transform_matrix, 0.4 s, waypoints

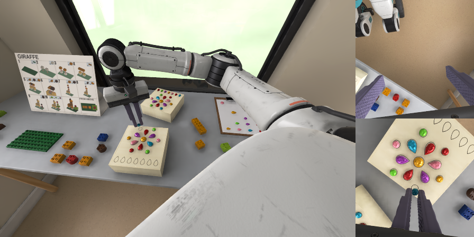R 495 -117 102, 0 0 -100, 22 98 0, 13. L 344 289 299, 0 0 -100, 0 100 0, 128. Base. Head -37 46. Camera 134 -49 465, 55 -42 -72, -61 -80 0
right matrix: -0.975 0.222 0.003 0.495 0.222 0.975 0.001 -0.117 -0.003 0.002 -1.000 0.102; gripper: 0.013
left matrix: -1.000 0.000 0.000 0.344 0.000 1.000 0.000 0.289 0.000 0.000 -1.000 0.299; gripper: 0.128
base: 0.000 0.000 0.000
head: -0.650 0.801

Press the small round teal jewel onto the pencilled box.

right matrix: -0.975 0.221 0.004 0.495 0.221 0.975 0.002 -0.119 -0.003 0.003 -1.000 0.089; gripper: 0.000
left matrix: -1.000 0.000 0.000 0.344 0.000 1.000 -0.001 0.290 0.000 -0.001 -1.000 0.298
head: -0.649 0.801
